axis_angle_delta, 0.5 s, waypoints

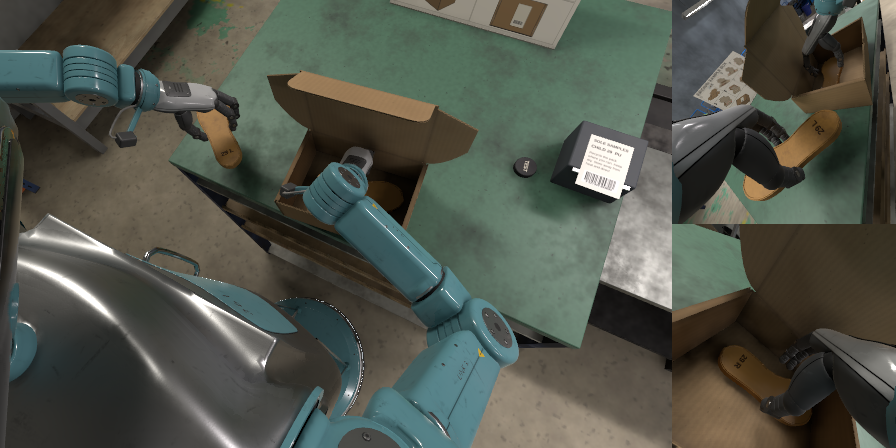R 430 -49 48, 2 1 -100, 100 9 2, 59, tips 15 9 125, 22 84 125, 4 84 126. L 396 234 121, 4 -3 -100, -77 64 -5, 45, tips 16 -18 124, 22 -75 125, 4 -80 125. Base. Camera 156 -206 707, 26 22 -94, 45 -89 -8

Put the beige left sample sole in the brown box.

right position: -3.0 -1.6 8.5; rotation: -0.04 -0.07 1.00 5.4; gripper: 6.0; thumb: 0.0 0.0 0.0; index: 0.0 0.0 0.0; middle: 0.0 0.0 0.0
left position: 0.0 -0.5 0.0; rotation: -0.01 0.00 1.00 2.3; gripper: 3.0; thumb: 0.2 -2.6 -0.6; index: -0.1 1.8 -0.4; middle: 0.0 0.8 -0.2
base: 0.0 0.0 0.0
